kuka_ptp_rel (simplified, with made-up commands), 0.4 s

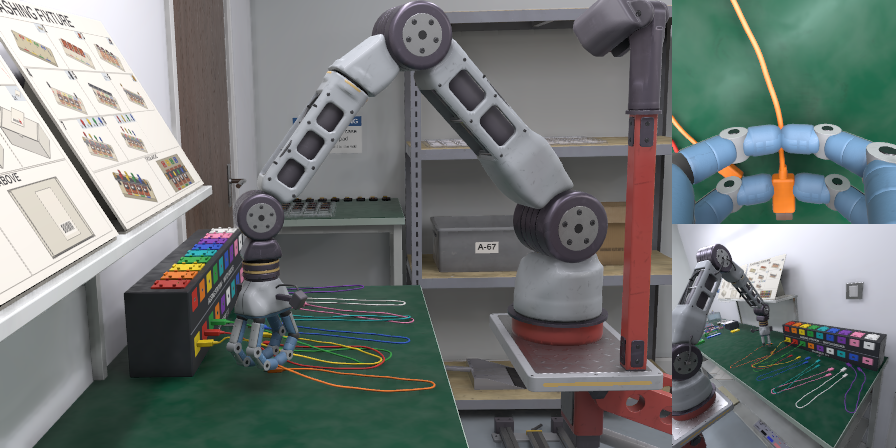R joints -16 35 107 2 38 -39, 797 154 31, -2 2 -100, 60 80 1, 0, tips 19 -7 130, 18 5 131, -18 13 129, -18 -14 129. Torso joints 403. Base. Camera 656 1373 476, 2 -99 -17, -100 -1 -2

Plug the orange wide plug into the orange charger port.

PTP_REL {A1 8.31, A2 -2.31, A3 0.70, A4 -1.24, A5 1.51, A6 -18.52}
SET_thumb({thumb_x 0.1, thumb_y 1.0, thumb_z -0.5})
